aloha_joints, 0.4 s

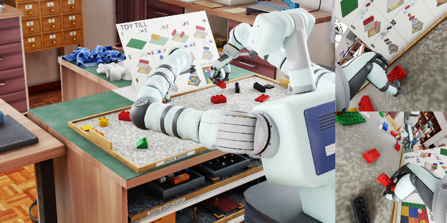R joints 93 48 -33 57 130 -110 -18, 695 -190 40, 0 0 -100, 18 98 0, 5, tips 14 25 90, 15 50 92, 5 37 56. L joints 97 40 -49 85 83 -115 101, 695 83 32, 0 0 -100, -99 -14 0, 30, tips 13 -10 91, 13 -68 92, 5 -37 62. Torso joints 76. Camera -785 1135 723, 75 -55 -37, -59 -81 1
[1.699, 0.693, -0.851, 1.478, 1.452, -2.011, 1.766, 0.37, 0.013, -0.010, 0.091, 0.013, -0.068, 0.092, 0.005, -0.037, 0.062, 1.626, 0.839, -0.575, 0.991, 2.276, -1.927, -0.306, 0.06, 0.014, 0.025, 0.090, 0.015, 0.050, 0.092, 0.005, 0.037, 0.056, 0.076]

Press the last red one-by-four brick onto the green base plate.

[1.699, 0.693, -0.851, 1.477, 1.452, -2.011, 1.765, 0.37, 0.013, -0.009, 0.091, 0.013, -0.068, 0.092, 0.005, -0.037, 0.063, 1.411, 1.047, -0.525, 1.549, 2.316, -1.802, -0.071, 0.00, 0.015, 0.031, 0.088, 0.016, 0.043, 0.089, 0.005, 0.038, 0.053, 0.076]
